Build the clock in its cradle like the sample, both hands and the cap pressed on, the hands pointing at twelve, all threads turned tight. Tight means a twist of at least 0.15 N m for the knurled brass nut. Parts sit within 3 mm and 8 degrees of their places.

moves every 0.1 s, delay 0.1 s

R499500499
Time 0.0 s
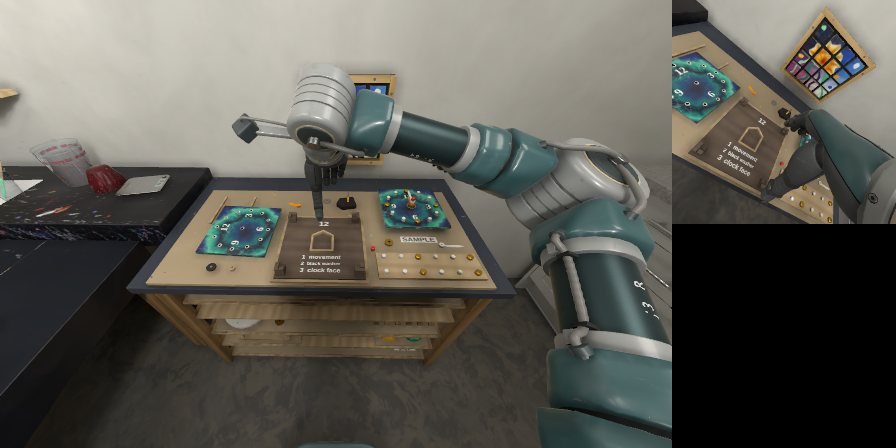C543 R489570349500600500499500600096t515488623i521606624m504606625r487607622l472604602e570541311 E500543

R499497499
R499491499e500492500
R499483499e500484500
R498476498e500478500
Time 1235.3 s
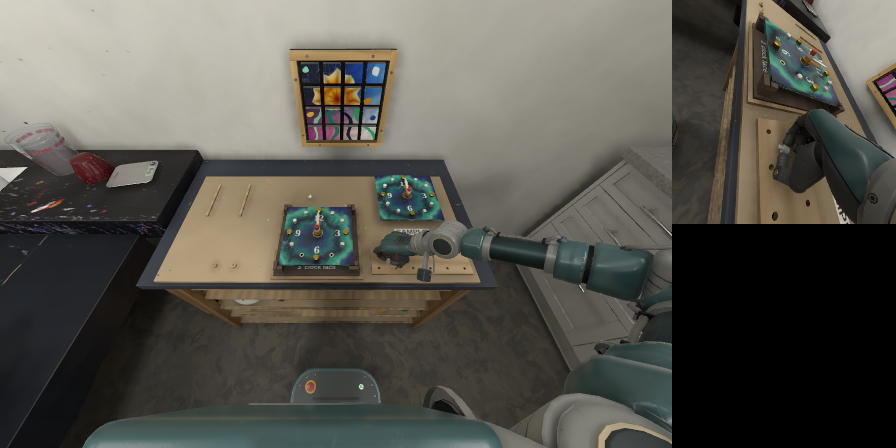C554 R538662332500600500413500549003t517533607i518559608m507543574r490540566l478539560e612570275 E500554

Rt500500499i500499499r500500499
Rt500503498i500497498m500500498r500500498l501500498
Rt501506496i501495496m500500497r500500497
R498499499i501494497m500500497r500500497l501500497
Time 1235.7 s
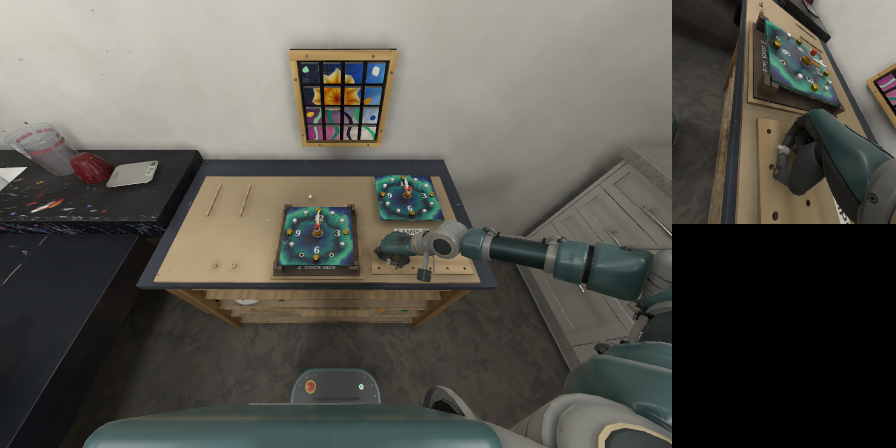C554 R538662331500600500413500549001t518534606i519557607m507543572r490540565l479539558e612570275 E500554

R498499499t500507497i501493497m500500497r500500497
Rt500506498m500500497r500500497l501500497
Rm500500497r500500497
Rm500500497r500500497l500500498
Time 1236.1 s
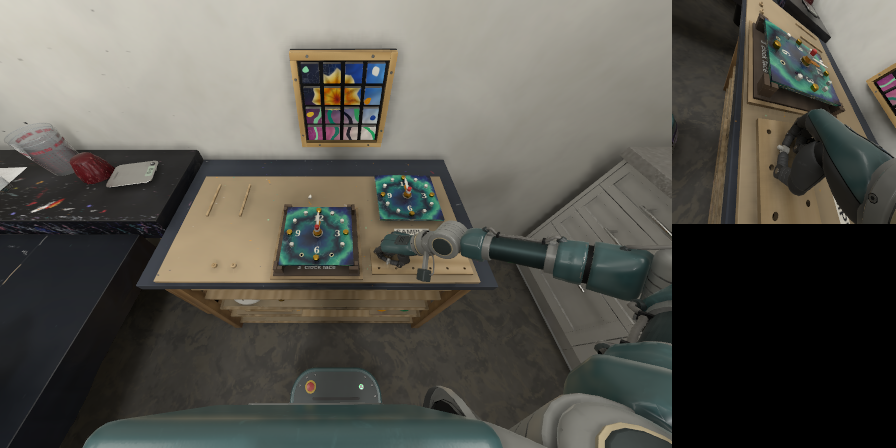C554 R538662331500600500413500549001t517534606i519557607m507543569r490540561l479539555e612570275 E500554

Rm500500497r500500497l500500498
R499498499
R499496499m500500497r500501498l500501498
R499494499
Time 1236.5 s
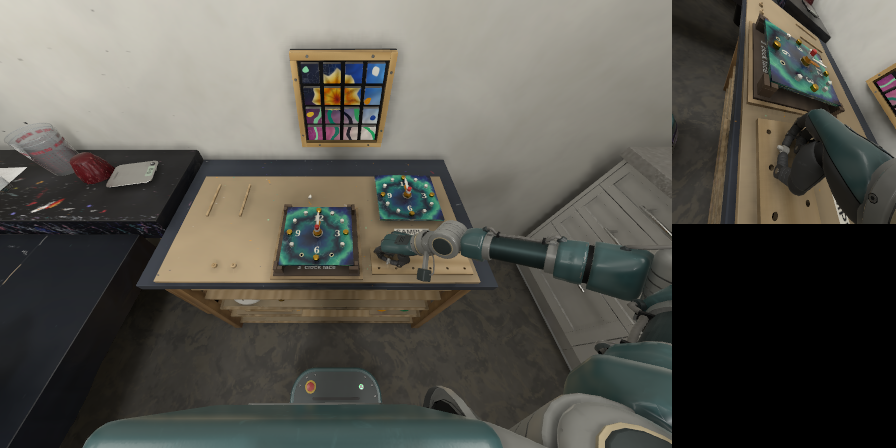C554 R538661331500600500413500549001t517534606i519557607m507543565r491540558l479540553e612570275 E500554

R498492498
R498488498m500501499r499501499l500501499
R498485499
R499482499
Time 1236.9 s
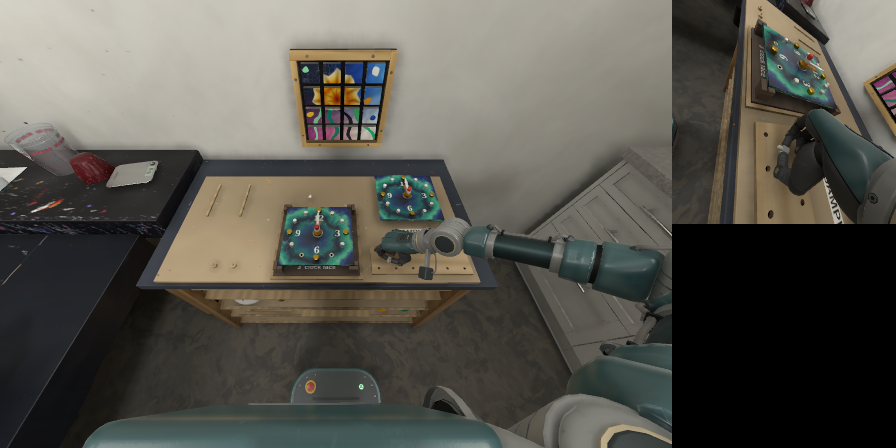C554 R538657331500600500413500549001t517534606i519557607m507544563r490541557l478541551e613568274 E500554

R498481499m500501499r500502499l500501499
R499482499
R498486499
R499492499
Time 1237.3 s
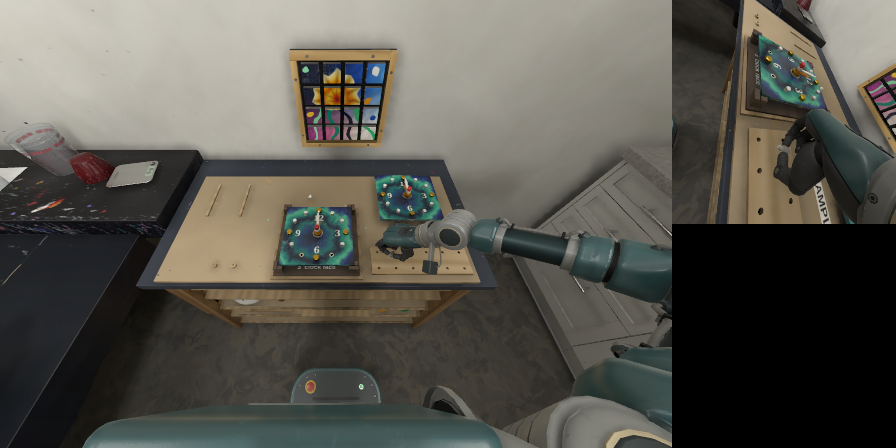C554 R538650331500600500413500549002t517534606i519557607m507545562r490543556l478542550e614566272 E500554

R499496499
hold
hold
hold
R498498500504500497500
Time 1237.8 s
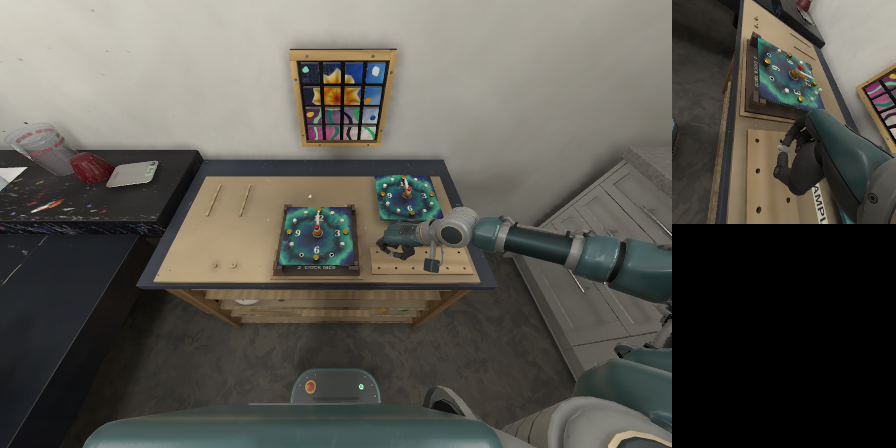C554 R538649331500600500413500549002t517534606i519557607m507545562r490543556l478542550e615566271 E500554

R498496500508500495500
R498495500511500493500
R498494500513500492500
R497494501515501491500
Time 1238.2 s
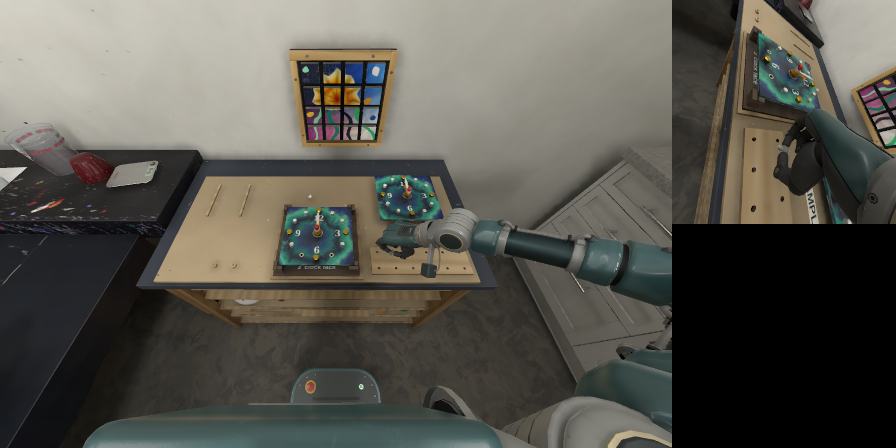C554 R538648332507599512413501549002t517534606i519557607m507545562r490543556l478542550e615566270 E500554

R498494501516501490500
R498493502517501490500
R498493503517501490500
R498493503517501490500
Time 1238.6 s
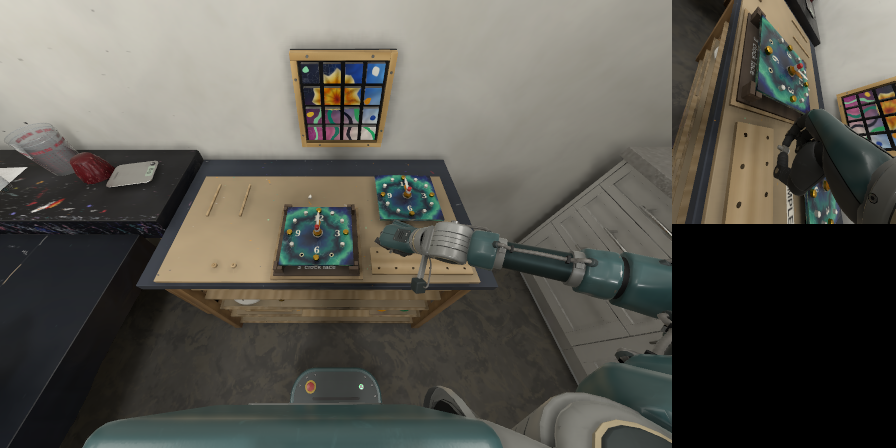C554 R538645334519593530414501551002t517534606i519557607m507545562r490543556l478542550e616569268 E500554

R498494502517500490500
R499496501517500490500
R499498499517500490500e497512500
R498501495517499490500
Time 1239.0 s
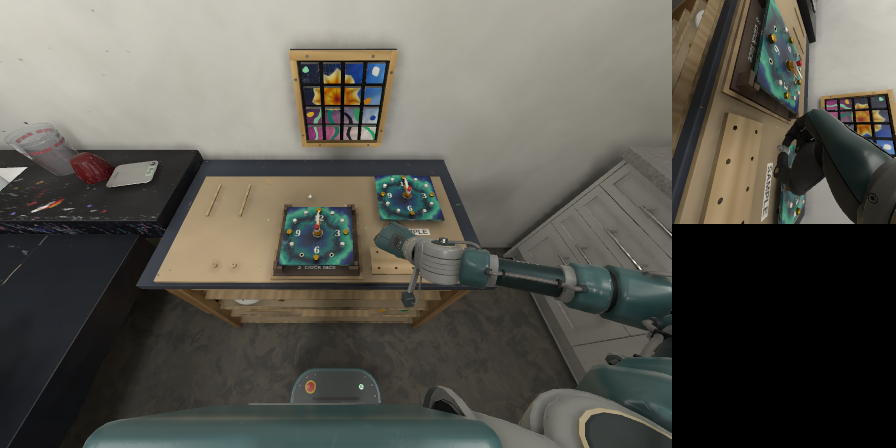C554 R538642336531580551414500552002t517534606i519557607m507545562r490543556l478542550e615574268 E500554

R498503492518499489500
R498505490517499490500
R498506491517498490500
R499506491517498490500
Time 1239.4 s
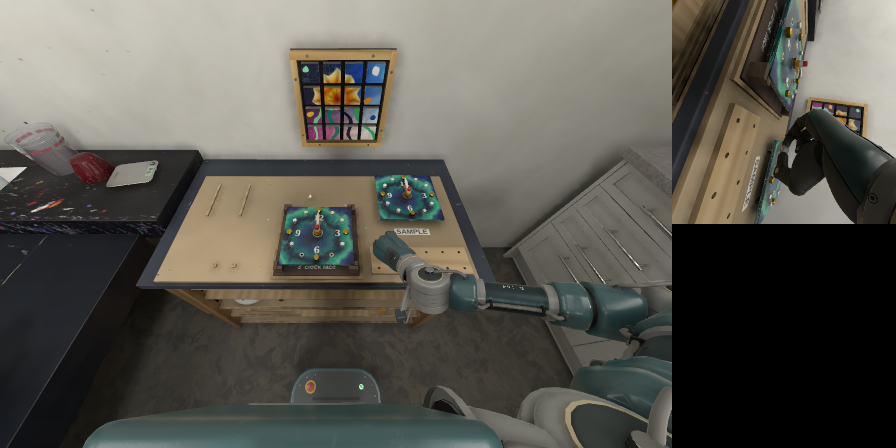C554 R538642334540561568414500551002t517534606i519557607m507545562r490543556l478542550e613580267 E500554

R499506491517498490500
R499506491517499490500
R499506491517499490500e492517500
R499507491517499490500e491516501
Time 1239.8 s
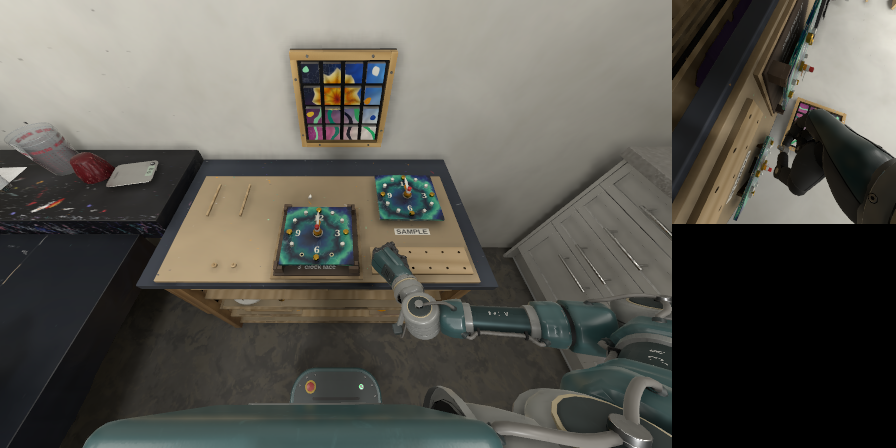C554 R538644331545537581413499549002t517534606i519557607m507545562r490543556l478542550e611588266 E500554

R499506492517498490500
R499506492516498490500
R500506493514499491500
R499509495511500493500
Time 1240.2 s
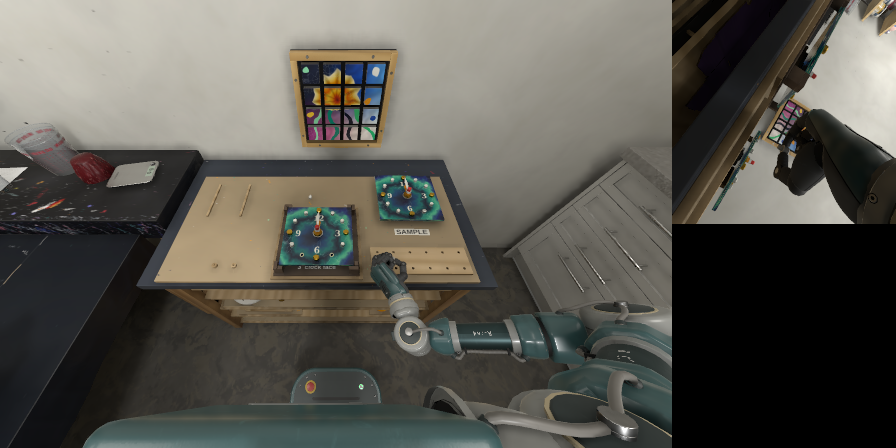C554 R538646328546511588411500546002t517534606i519557607m507545562r490543556l478542550e607595266 E500554

R499513496508500496500
R499515497504499498500
R500513498
R499507499
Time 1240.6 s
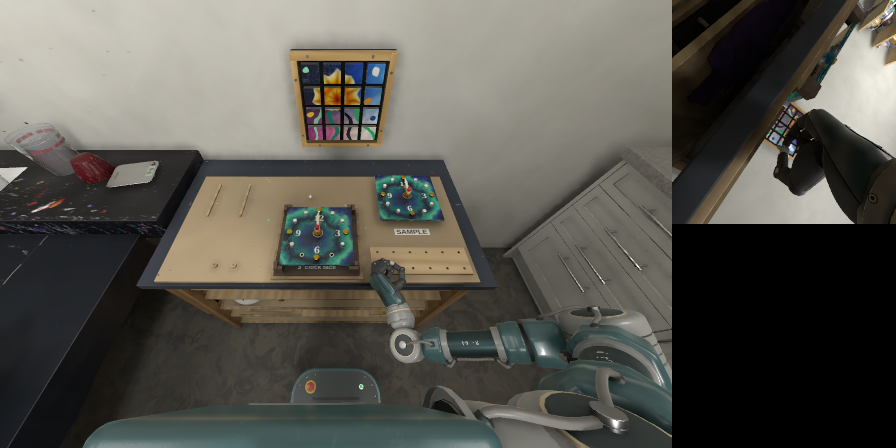C554 R538650327546497589411501546002t517534606i519557607m507545562r490543556l478542550e604601266 E500554

R499503499
hold
hold
hold
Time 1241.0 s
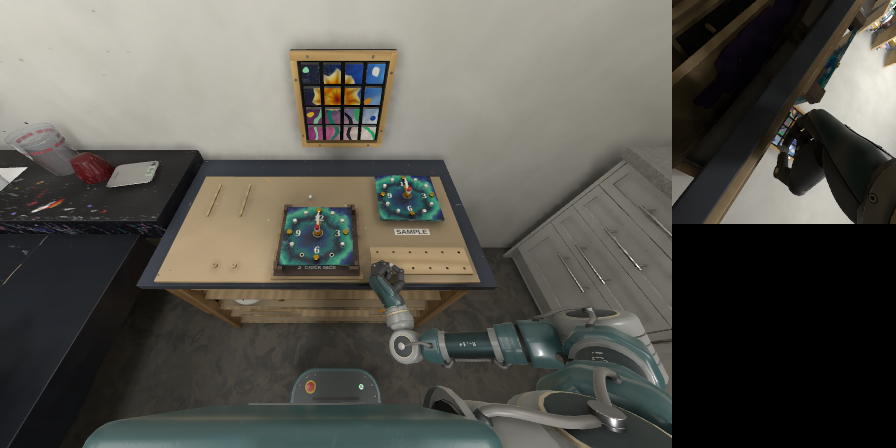C554 R538653327546497589411501546002t517534606i519557607m507545562r490543556l478542550e603602266 E500554

R499500500
R499502500
R499504499
R499505499
R499504499
R499503499
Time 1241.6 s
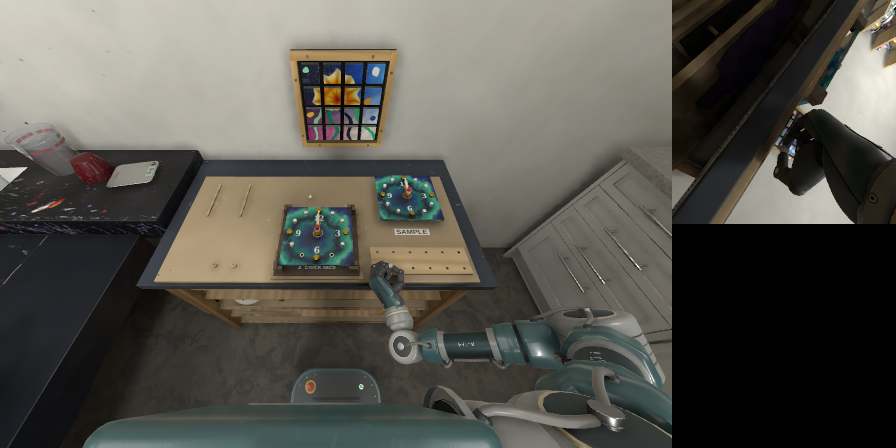C554 R538654327546497589411501546002t517534606i519557607m507545562r490543556l478542550e602603266 E500554

R499503499
R499503499
R499503499
R500502499
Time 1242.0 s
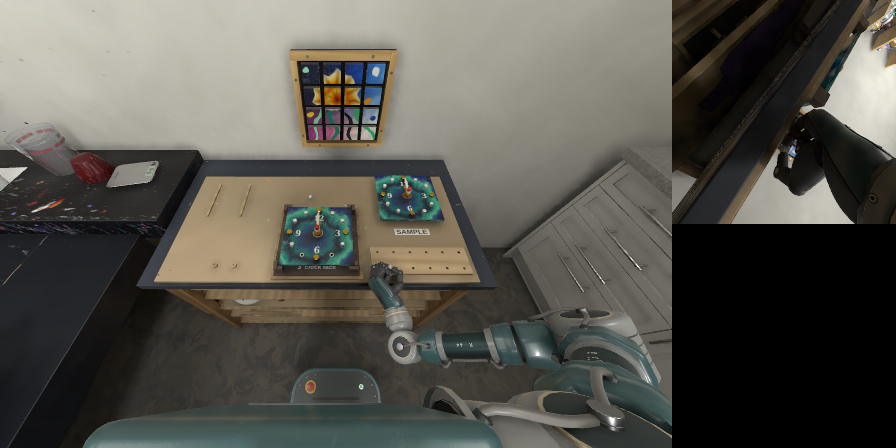C554 R538656327546497589411501546002t517534606i519557607m507545562r490543556l478542550e602603266 E500554

R500501499
R499501499
R499502499
hold
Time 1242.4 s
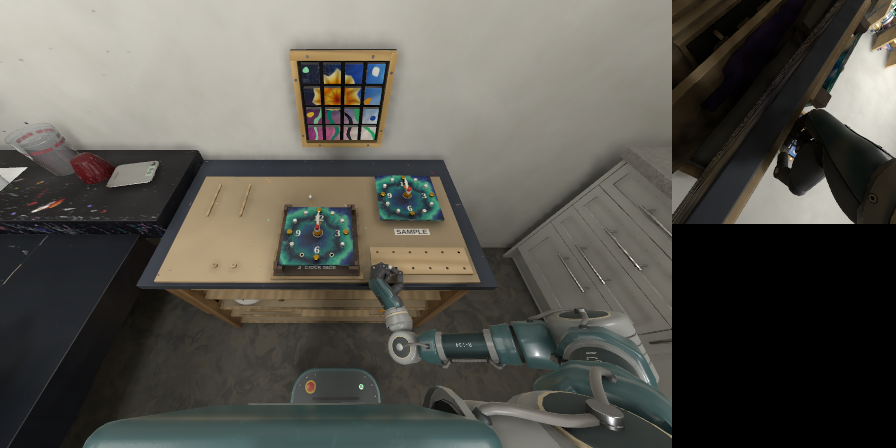C554 R538657327546497589411501546002t517534606i519557607m507545562r490543556l478542550e601604266 E500554

R499499499
hold
hold
hold
